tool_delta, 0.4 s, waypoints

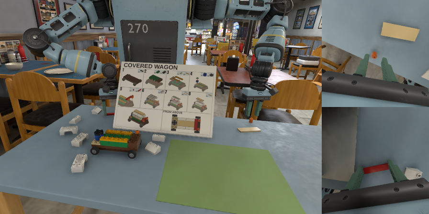R -231 387 876, 3 99 -11, -97 0 -22, 63. L 438 353 822, 0 100 0, -100 0 -9, 33. Base. Camera 401, 1 37 93, 100 -2 0

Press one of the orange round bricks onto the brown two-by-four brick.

R502538465500500500488 L500500500 B500500500
